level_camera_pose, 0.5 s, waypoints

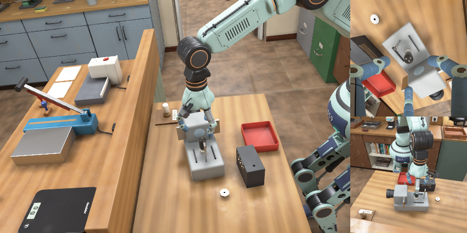R -1 618 734, 0 100 0, -53 -1 85, 76, tips 0 -45 146, 40 23 147, -40 23 146. Base. Camera 1594, -8 61 79, 99 13 0
R500655434500600500447499585076t500500500i500500500m500500500 B500500500

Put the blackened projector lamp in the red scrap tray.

R500657434499600500447499585046t500517501i485492500m514492500
